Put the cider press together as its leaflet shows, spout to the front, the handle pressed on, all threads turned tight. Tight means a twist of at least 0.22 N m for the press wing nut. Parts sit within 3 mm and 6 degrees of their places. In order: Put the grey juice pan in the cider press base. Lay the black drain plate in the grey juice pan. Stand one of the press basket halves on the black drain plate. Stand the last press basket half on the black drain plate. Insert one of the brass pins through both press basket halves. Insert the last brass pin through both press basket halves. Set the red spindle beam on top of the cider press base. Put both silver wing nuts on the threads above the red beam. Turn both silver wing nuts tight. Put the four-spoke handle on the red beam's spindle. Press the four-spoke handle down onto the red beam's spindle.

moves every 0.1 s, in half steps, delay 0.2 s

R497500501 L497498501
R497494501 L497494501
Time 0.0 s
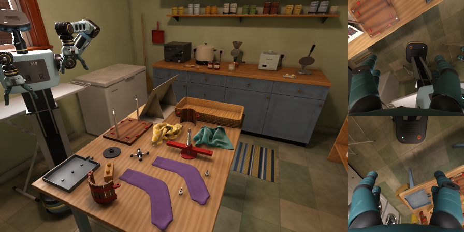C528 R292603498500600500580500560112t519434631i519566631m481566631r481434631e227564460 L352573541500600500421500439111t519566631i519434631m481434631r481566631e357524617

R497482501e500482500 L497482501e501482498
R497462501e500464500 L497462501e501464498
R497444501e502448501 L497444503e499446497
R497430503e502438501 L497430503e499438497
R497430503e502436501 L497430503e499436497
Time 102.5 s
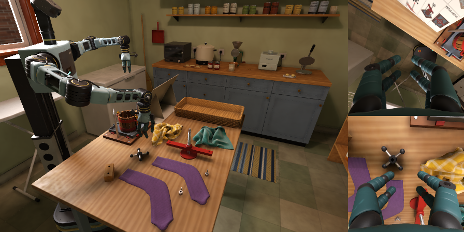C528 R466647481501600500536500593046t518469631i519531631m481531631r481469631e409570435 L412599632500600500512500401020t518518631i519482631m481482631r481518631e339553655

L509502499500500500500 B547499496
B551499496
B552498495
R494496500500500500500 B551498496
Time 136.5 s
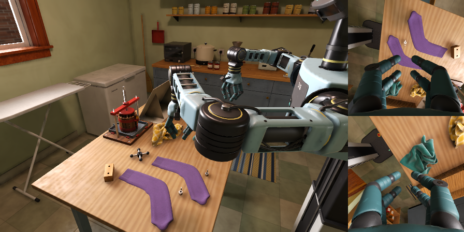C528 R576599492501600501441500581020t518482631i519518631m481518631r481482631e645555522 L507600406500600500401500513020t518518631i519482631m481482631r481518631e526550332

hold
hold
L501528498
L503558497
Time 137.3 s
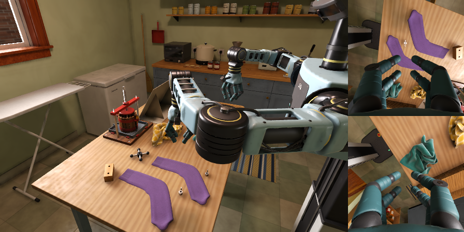C528 R576599492501600501441500581020t518482631i519518631m481518631r481482631e645555522 L507609406500600500401500513020t518518631i519482631m481482631r481518631e525555332

L508654497
L510656498502502501500
L510656498
L510654498
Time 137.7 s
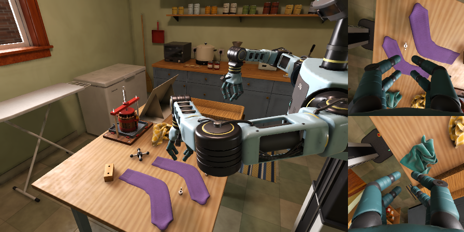C528 R576599492501600501441500581020t518482631i519518631m481518631r481482631e645555522 L508631406501600500401501513020t518518631i519482631m481482631r481518631e526564334

L508638497e507552529
L506614496e508546527
L505576498
hold
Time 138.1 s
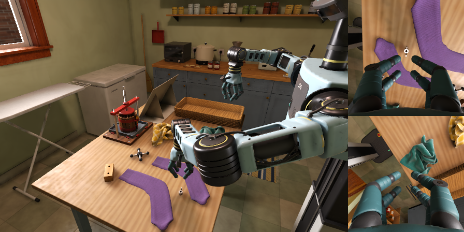C528 R576599492501600501441500581020t518482631i519518631m481518631r481482631e645555522 L509654406501600500401501514020t518518631i519482631m481482631r481518631e527573337

hold
hold
L501500498
hold
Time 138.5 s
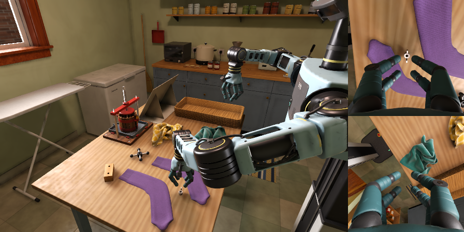C528 R576599492501600501441500581020t518482631i519518631m481518631r481482631e645555522 L509662406500600500401500514020t518518631i519482631m481482631r481518631e528575338

L501502498
L500514500500502500500
L498530499500506500500
L498548499499508502500
L498560499499510502500
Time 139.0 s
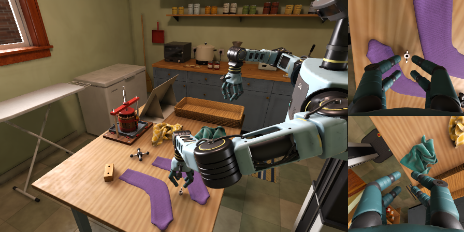C528 R576599492501600501441500581020t518482631i519518631m481518631r481482631e645555522 L509663406500600500401500515020t518518631i519482631m481482631r481518631e528576339

L498560499
L498554499
L501542498500502500500
L501532498
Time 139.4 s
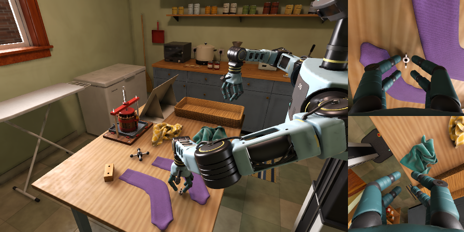C528 R576599493501600501441500581020t518482631i519518631m481518631r481482631e645555522 L508672407500600500402500519020t518518631i519482631m481482631r481518631e529581343

hold
L503510499
hold
Lt500496500i500506500m500505500r500495500
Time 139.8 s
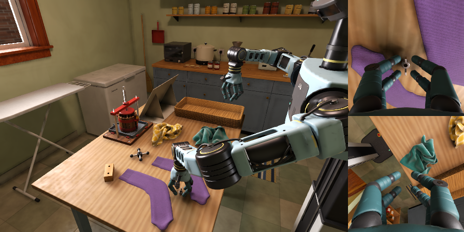C528 R576599492501600501441500581020t518482631i519518631m481518631r481482631e645555522 L508676407500600500402500520020t518518631i519482631m481482631r481518631e530583344

hold
Lt500495500i500506500r500495500
Lt500495500i500506500m500505500r500495500
Lt500495500i500506500m500505500r500495500
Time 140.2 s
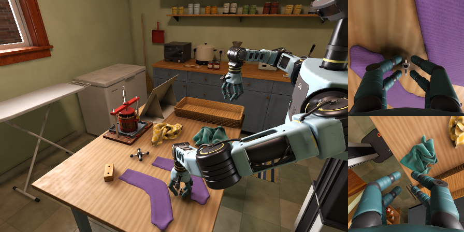C528 R576599493501600501441500581020t518482631i519518631m481518631r481482631e645555522 L508677407500600500402500520012t518515631i519486631m481485631r481514631e530583344

Lt500495500i500506500r500495500
Lt500495500i500506500m500505500r500495500
Lt500499500i500501499m500505500r500495500
Lt500499499i500503498m500501499r500498499
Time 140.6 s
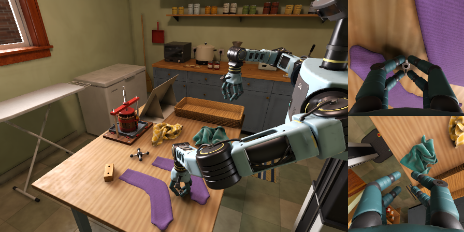C528 R576599493501600501441500581020t518482631i519518631m481518631r481482631e645555522 L508677407500600500402500520002t518510631i519492632m481490631r481509631e530583344

Lt500484492i500525485m500523487r500477486
Lt500471480i500542465m500540467r500460466
Lt500464471i500548448m500547450r500453449
Li500547449m500546451r500454451
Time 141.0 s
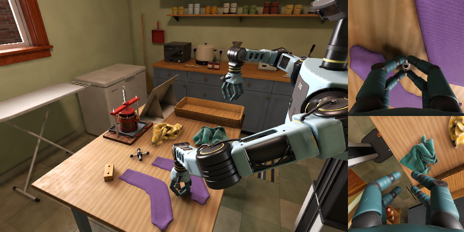C528 R576599493501600501441500581020t518482631i519518631m481518631r481482631e645555522 L508677407500600500402500520000t518508630i519494631m481492631r481507631e530583344

Lt501467473r500455451
hold
hold
R497508488500484500500 L501482498
R490518478500466500500 L501460498
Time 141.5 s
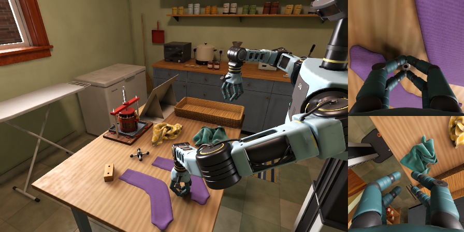C528 R576599493501600501441500581020t518482631i519518631m481518631r481482631e645555522 L508677407500600500402500520000t519507629i519494631m481493630r481506630e530583344

R482532464500442500500 L501424498
R476540455500424500500 L500392496
R472546447500412500500 L501372487
R471550445499408502500 L502362479
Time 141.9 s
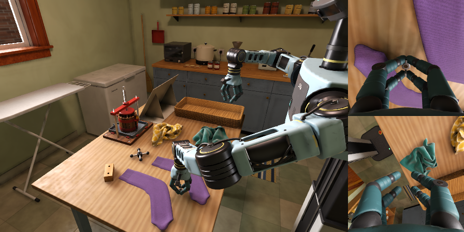C528 R574602490501600501427500569020t518482631i519518631m481518631r481482631e641556523 L508670407500600500402500519000t519507629i519494631m481493630r481506630e528579341

R472550443499406502500 L501362461
R471550445499406502500 L502366444t500467474i500547448e499434430
R471550445499406502500 L502370429e507436422
R471552445500406500500 L501374420e515440417
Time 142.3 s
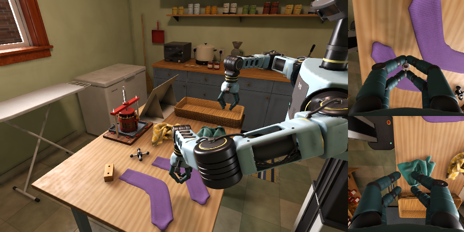C528 R569610481500600501402500521020t518482631i519518631m481518631r481482631e633560522 L508647402499600500402499519000t519507629i519494631m481493630r481506630e527569332

R471552445500406500500 L501378416e522446418
R471552445500406500500e438522483 L501378416e527452416
R471550445499406502500e441520481 L502380414e533454421
R471550445499406502500 L502378414
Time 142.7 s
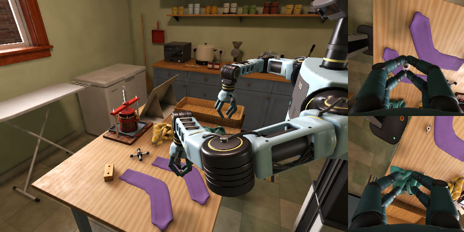C528 R564618472500600501404501472020t518482631i519518631m481518631r481482631e624564520 L508629391499600500402499519000t519507629i519494631m481493630r481506630e530560318

R473550445499406502500 L502378414
R473550445500406500500 L503382416
R472550447500406500500 L501394425
R471552446498406499500 L502410438
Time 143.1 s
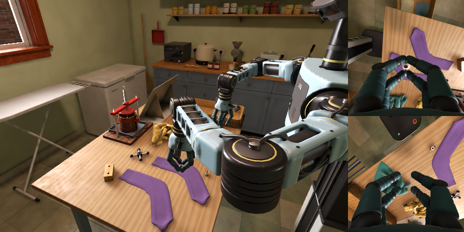C528 R560626464500600501429500430020t518482631i519518631m481518631r481482631e615567517 L508610378499600500402499519000t519507629i519494631m481493630r481506630e536554306

R471552446498406499500 L503440458
R471552446497406501500e445516466 L503466477
R472550447499404502500
R472550449499404502500 Lt500468475m500545450
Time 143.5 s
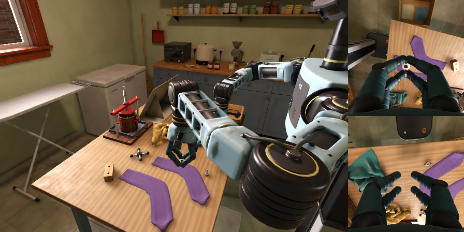C528 R555633457500600500465500406020t518482631i519518631m481518631r481482631e606570512 L508600370500600500402500519000t519507629i519494631m481493630r481506630e540552301

R472550449499406502500
R472550447499406502500
R472550447499406502500
R473552445500406500500
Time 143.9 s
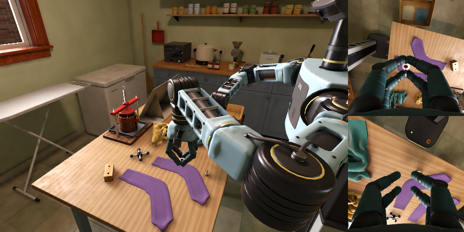C528 R550642448500600500521500402020t518482631i519518631m481518631r481482631e598573506 L508599370500600500402500519000t518507629i519494631m481493630r481506630e541552301

R471552446500406500500
R472552449499406502500
R476554455499406502500e463512450
R482558466499408502500
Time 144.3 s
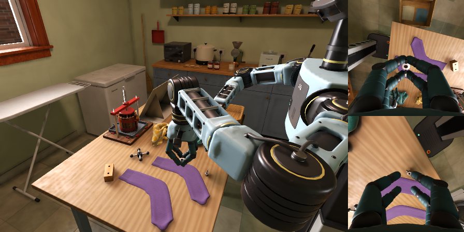C528 R546649441501600500560500420020t518482631i519518631m481518631r481482631e591576498 L508599369500600500402500519000t518507629i519494631m481493630r481506630e541552301

R490556478499416502500
R498552490499430502500
R501536498499452502500
hold
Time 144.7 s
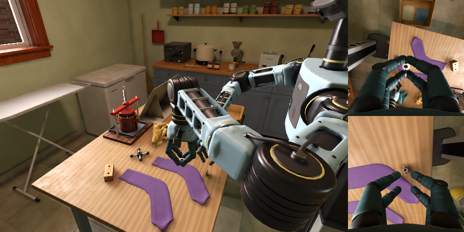C528 R543658435501600500590499456020t518482631i519518631m481518631r481482631e587578492 L508599369500600500402500519000t518507629i519494631m481493630r481506630e541551301

hold
hold
hold
hold
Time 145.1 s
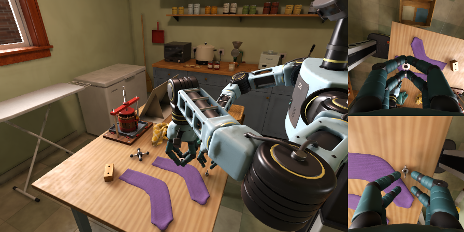C528 R542662435500600500596500471020t518482631i519518631m481518631r481482631e587579491 L508599369500600500402500519000t518507629i519494631m481493630r481506630e541551301

hold
hold
hold
L505498504
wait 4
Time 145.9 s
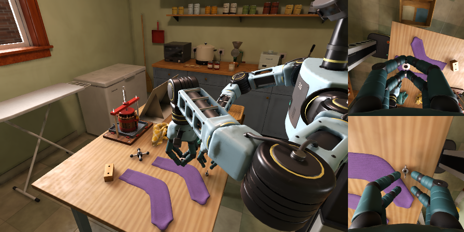C528 R542662435500600500596500471020t518482631i519518631m481518631r481482631e587579491 L508599370500600500402500519000t518507629i519494631m481493630r481506630e540551301

R502514501 L504498502
R502532501
R501550503500502500500 Lt500468476
R500560504
R500560504
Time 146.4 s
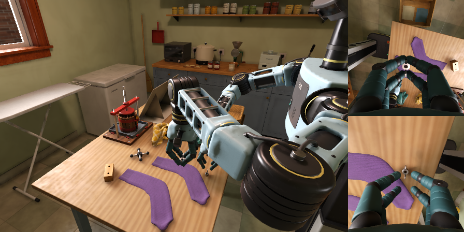C528 R542666435500600500596500471020t518482631i519518631m481518631r481482631e587581490 L508599370500600500402500519000t518507629i519494631m481493630r481506630e540551301

R503554503
R504542502
R504532502
hold
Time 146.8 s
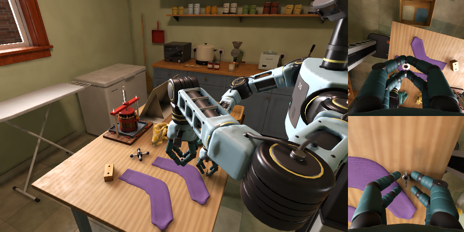C528 R542674436501600500595499470020t518482631i519518631m481518631r481482631e587585487 L508599370500600500402500519000t518507629i519494631m481493630r481506630e540551301

R504510502
hold
Rt500505500i500496500m500494500r500505500
R502500501
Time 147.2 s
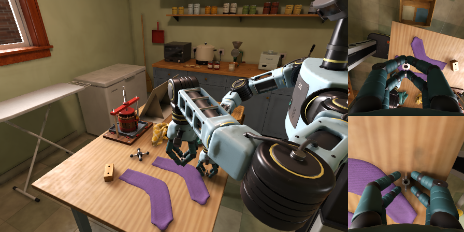C528 R542676436500600500595500470020t518482631i519518631m481518631r481482631e588586486 L508599370500600500402500519000t518507629i519494631m481493630r481506630e540551301

Rt500505500i500496500m500494500r500505500
Rt500505500i500496500m500494500r500505500
Rt500505500i500496500m500494500r500505500
Rt500505500i500496500m500494500r500505500
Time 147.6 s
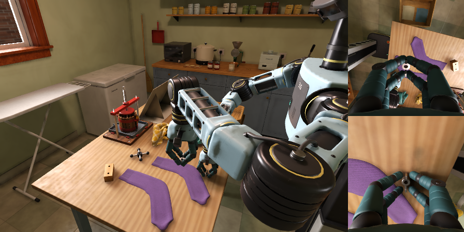C528 R542677436500600500595500470010t518488631i519514631m481512631r481487631e588586486 L508599370500600500402500519000t518507629i519494631m481493630r481506630e540551301

Rt501505500i500496500m500494500r500505500
Rt501505500i500496501m500499500r500501500
Rt500501500i500499500m500497499r500503499
Rt500515491i500477487m500475485r500525486
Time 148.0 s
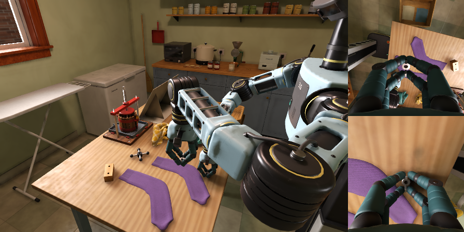C528 R542677435500600500595500470002t519493632i519511631m481508632r481490632e588586486 L508599370500600500402500519000t518507629i519494631m481493630r481506630e540551301

Rt500528480i500459467m500458464r500542466
Rt500535470i500453450m500452446r500548449
Rt500533472i500454451m500453447
Rr500546450
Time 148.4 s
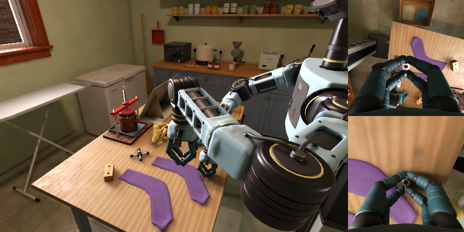C528 R542677436500600500595500470000t519496630i519508630m481506631r481493631e588586486 L508599370500600500402500519000t518507629i519494631m481493630r481506630e540551301

Rt500532473 Lt500468477m500545449
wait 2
R502482501
R502460501500498500500 L505500504500498500500
R502422501500492500500e494458526 L512508514500486500500
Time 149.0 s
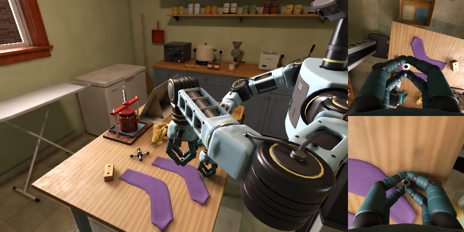C528 R542676436500600500595500470000t519496629i519508630m481506631r481493630e588586486 L508599370500600500402500519000t518507630i519494631m481493630r481506630e540551301

R504390502500482500500e493440536 L519518527500470500500
R506366507500472500500e497428544 L530532547500448500500
R511356515500464500500e502424546 L537544561500432500500
R514358528500458500500e511424550 L542550570500422500500
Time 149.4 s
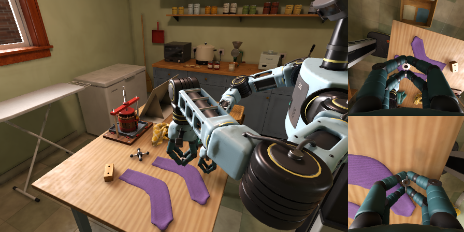C528 R542665436500600500597500475000t519496629i519508630m481506631r481493630e587579491 L509600372500600500401500511000t518507630i519494631m481493630r481506630e539552303

R519366538500454500500e519426552 L545552573500418500500
R520374545501450498500 L547554574502416501500
R523380549501450498500 L547554574502414501500
R524382551501448498500t499532474r500546451 L547554574502414501500e468514560
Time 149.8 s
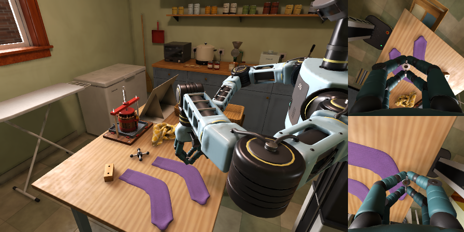C528 R544644439499600500600501496000t519496629i519508630m481506631r481493630e589567499 L515608382500600499404500472000t518507630i519494631m481493630r481506630e534554310

R524384551501448498500 L547554574503414499500e470514561
R524384551501448498500 L547554574503414499500
R524386551501448498500 L546554571503416499500
R524386551499448497500 L542548565502424501500
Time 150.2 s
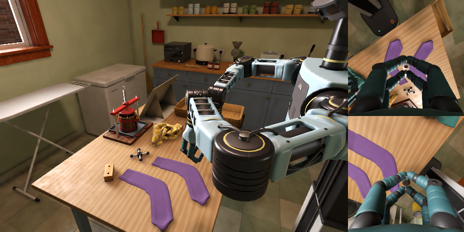C528 R547624448499600500597501525000t518496629i519508630m481506631r481493630e595558507 L522618395500600500430501429000t518507630i519494631m481493630r481506630e529556319

R524388551498448499500 L534540553502436501500
R522398546499454497500 L524526536502456501500
R519414538500460500500
R513442525
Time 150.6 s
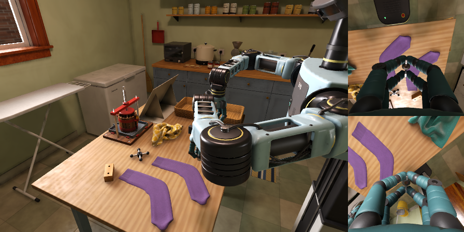C528 R550609455500600499588501547000t518496629i519508630m481506631r481493630e603552512 L527624403500600501457501410000t518507630i519494631m481493630r481506630e527559328

hold
R505486504501494498500
hold
hold
